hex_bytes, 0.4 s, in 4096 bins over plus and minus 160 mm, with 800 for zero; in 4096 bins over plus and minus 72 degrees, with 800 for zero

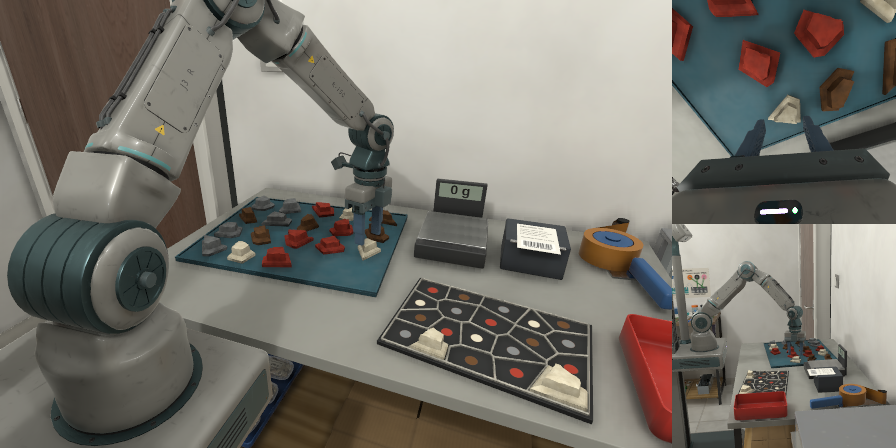R 66 394 777, 0 100 -1, 62 1 79, 54. Base. Camera 455, 0 43 90, 100 1 0

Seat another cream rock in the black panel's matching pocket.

80D80980980080080082D800800800
